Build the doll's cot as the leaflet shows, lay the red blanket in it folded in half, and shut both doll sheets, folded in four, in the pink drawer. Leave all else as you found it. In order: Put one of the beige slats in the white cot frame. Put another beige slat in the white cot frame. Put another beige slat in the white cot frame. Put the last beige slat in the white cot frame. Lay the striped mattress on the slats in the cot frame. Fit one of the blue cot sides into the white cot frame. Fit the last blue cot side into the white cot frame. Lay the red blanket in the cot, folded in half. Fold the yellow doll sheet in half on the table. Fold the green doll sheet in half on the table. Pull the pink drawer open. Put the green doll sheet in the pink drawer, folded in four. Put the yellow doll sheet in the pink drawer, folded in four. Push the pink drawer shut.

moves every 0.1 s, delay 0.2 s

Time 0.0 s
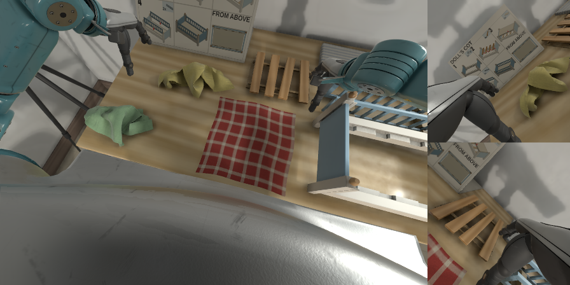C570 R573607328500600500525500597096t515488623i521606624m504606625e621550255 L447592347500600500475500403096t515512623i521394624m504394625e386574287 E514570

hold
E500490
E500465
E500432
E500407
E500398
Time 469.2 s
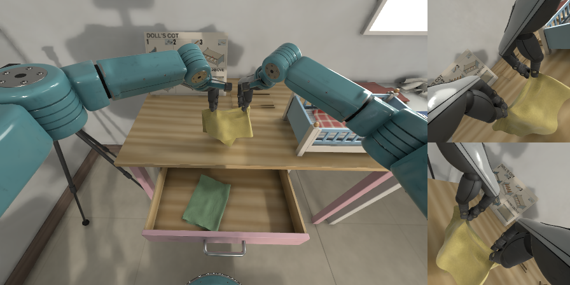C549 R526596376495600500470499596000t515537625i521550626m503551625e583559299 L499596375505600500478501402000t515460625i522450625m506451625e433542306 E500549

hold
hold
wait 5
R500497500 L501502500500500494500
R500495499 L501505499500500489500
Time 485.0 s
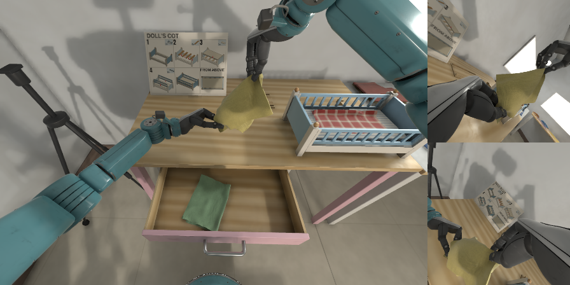C549 R526557359495600500470499595000t515537625i521551626m503551625e589542299 L505597353591500458458500409000t513459625i522452625m504452626e423590286 E500549

hold
hold
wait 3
R499500500 L494494502502499504500
R498501501 L487487503503498507500
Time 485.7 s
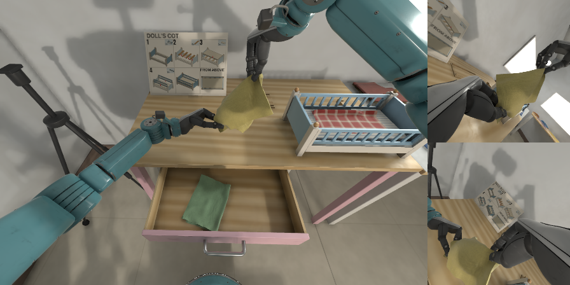C549 R526557359495600500470499595000t515537625i521551626m503551625e589542299 L505597353591500458458500409000t513459625i522452625m504452626e423590286 E500549

R497502501 L483483504504498509500
R497503501 L484484503504498509500
R498502501 L486483504504498509500
R498502502 L486484503503498509500
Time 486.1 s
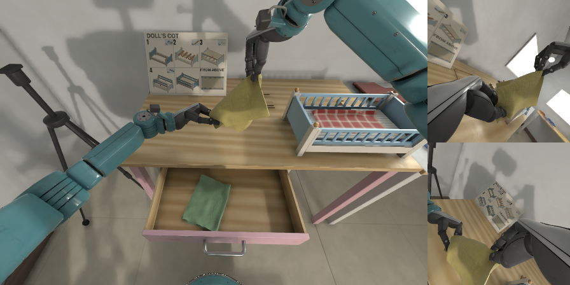C549 R525558359495600500470499595000t515537625i521551626m503551625e589542299 L501593354591509460460500408000t513459624i522452625m504451626e416587287 E500549

R498502502 L486483504503498509500e479478504
R498502501 L485484504503498509500
R497502501 L486482504504498509500
R497502501 L488481502504498509500
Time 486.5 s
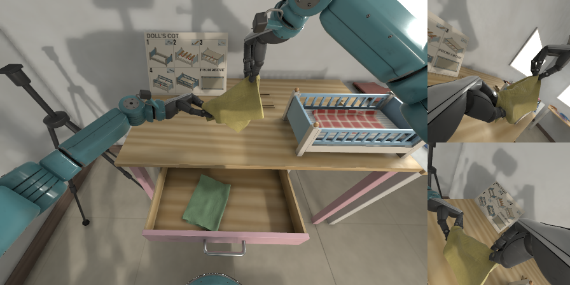C549 R524559360495600499470499596000t515537625i521551626m503551625e588542299 L495587356590523464463500407000t512458624i522454624m503450627e407579288 E500549

R496502501 L489481502503498509500
R496502501 L489481503502498508500
R494502501 L490480503502498508500
R493502501 L491480502502497508500
